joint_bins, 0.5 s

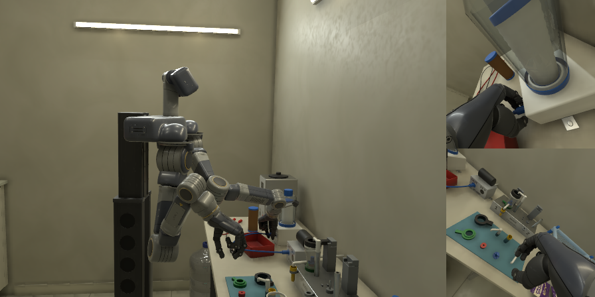R joints 107 13 -43 130 51 -115 -41, 273 -371 192, 0 0 -100, 99 16 0, 23, tips 15 28 124, 24 66 126, 7 66 125, -10 40 66, -21 40 59. L joints -55 60 97 74 -101 -72 97, 471 232 40, 8 2 -100, 32 -95 1, 12, tips 15 -36 123, 25 -64 126, 6 -61 125, -10 -41 63, -22 -40 57. Torso joints 595. Base. Camera 274 -1431 622, -2 99 -10, 100 3 2

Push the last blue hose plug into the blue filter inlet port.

128 128 128 128 128 128 128 61 128 128 128 128 128 128 128 128 128 128 128 128 128 128 128 127 128 128 135 130 129 121 64 128 127 127 127 129 128 128 128 128 128 129 130 128 128 129 128 128 128 128
